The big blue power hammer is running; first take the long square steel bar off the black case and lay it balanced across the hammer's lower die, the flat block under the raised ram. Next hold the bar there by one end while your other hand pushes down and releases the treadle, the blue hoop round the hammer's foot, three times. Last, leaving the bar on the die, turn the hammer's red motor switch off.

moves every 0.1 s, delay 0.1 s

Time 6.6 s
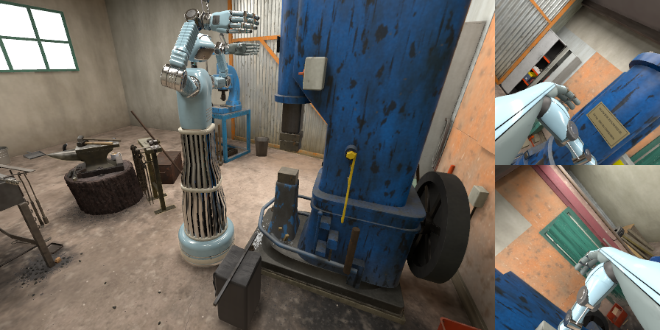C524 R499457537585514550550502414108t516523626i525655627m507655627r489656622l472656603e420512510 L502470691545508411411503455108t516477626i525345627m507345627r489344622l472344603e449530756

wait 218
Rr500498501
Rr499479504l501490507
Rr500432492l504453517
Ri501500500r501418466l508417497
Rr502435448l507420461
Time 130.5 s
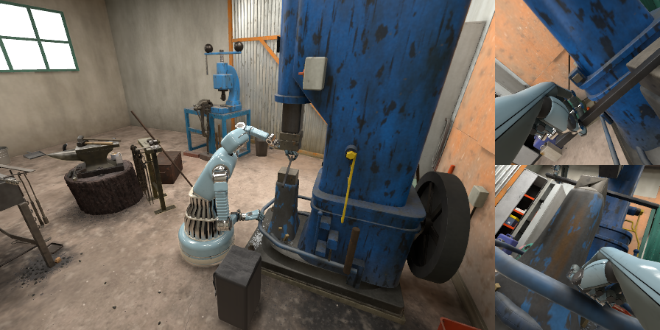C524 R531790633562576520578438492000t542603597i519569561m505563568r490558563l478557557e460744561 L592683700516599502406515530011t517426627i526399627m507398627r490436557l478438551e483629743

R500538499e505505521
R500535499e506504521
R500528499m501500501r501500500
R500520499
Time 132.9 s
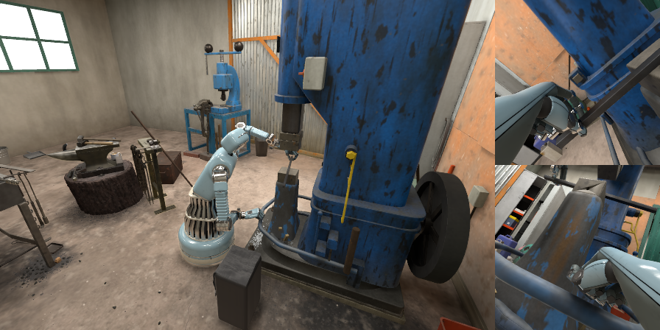C524 R531783632562576520579439492000t542603597i519569561m506562569r490558562l479557557e459743557 L592683700517599502406515529011t517426627i526399627m507399627r490436557l478438551e483629743

hold
hold
hold
hold
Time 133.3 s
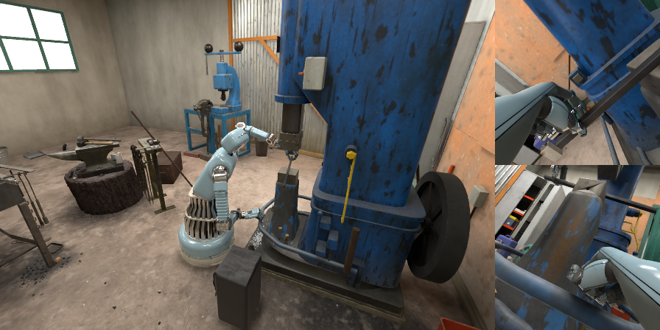C524 R531783632562576520579439492000t542603597i519569561m506562569r490558562l479557557e459743557 L592683700517599502406515529011t517426627i526399627m507399627r490436557l478438551e483629743

hold
hold
hold
hold
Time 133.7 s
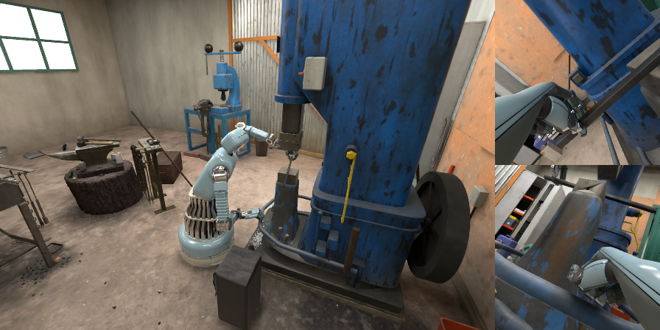C524 R531783632562576520579439492000t542603597i519569561m506562569r490558562l479557557e459743557 L592683700517599502406515529011t517426627i526399627m507399627r490436557l478438551e483629743

hold
hold
hold
hold
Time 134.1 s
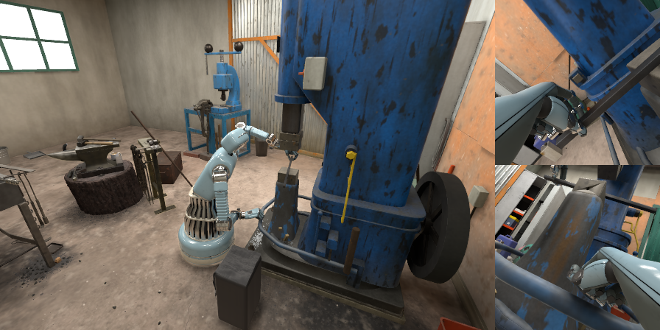C524 R531783632562576520579439492000t542603597i519569561m506562569r490558562l479557557e459743557 L592683700517599502406515529011t517426627i526399627m507399627r490436557l478438551e483629743

hold
hold
hold
hold
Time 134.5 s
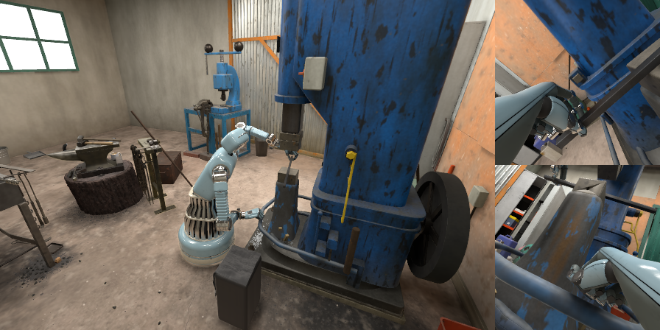C524 R531783632562576520579439492000t542603597i519569561m506562569r490558562l479557557e459743557 L592683700517599502406515529011t517426627i526399627m507399627r490436557l478438551e483629743

hold
hold
hold
hold
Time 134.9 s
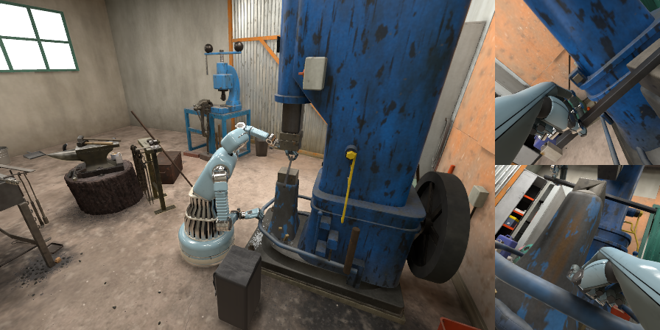C524 R531783632562576520579439492000t542603597i519569561m506562569r490558562l479557557e459743557 L592683700517599502406515529011t517426627i526399627m507399627r490436557l478438551e483629743

hold
hold
hold
hold
